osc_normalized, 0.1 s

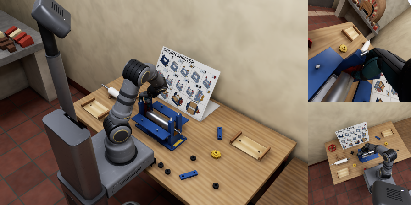R 369 161 931, 0 0 -100, 1 100 0, 24, tips 12 20 104, 18 56 105, 3 57 105. Base. Camera -493 -798 2015, 54 55 -64, 70 -71 -3

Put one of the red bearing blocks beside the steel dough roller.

[0.001, 0.000, 0.003, 0.000, 0.000, 0.000, 0.31, 0.000, -0.025, 0.003, -0.001, 0.021, 0.004, 0.000, 0.014, 0.003, 0.000, 0.000, 0.000]
